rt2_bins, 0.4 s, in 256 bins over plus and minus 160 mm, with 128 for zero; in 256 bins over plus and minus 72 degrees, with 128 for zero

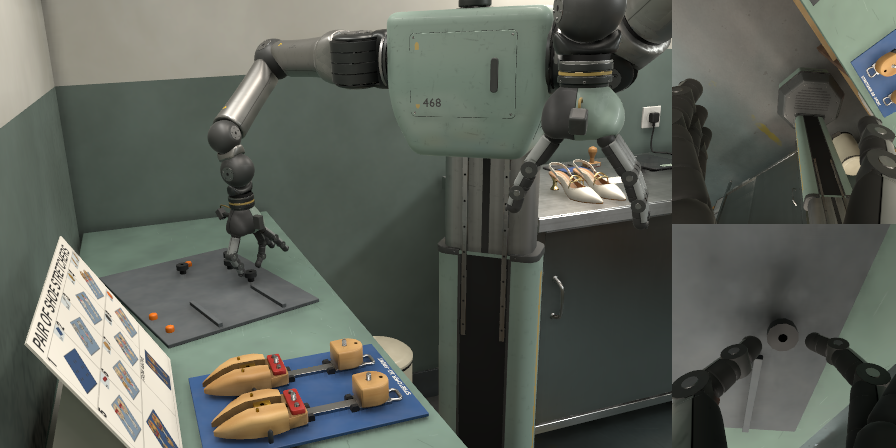R 123 -513 900, -6 1 -100, -98 19 6, 37, tips 0 -29 145, 23 102 129, 0 26 147, -23 102 129. L 498 255 1208, 0 0 -100, 0 -100 0, 126, tips 0 76 145, 23 -74 147, 0 -74 147, -23 -74 147. Base. Camera 1325 354 1429, -85 -45 -29, -45 89 -4

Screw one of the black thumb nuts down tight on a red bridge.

0 128 128 118 128 128 128 179 128 128 128 128 128 128 128 128 128 128 128 128 128 128 128 128 128 128 0 128 128 128 128 128 128 128 128 128 128 128 128 128 128 128
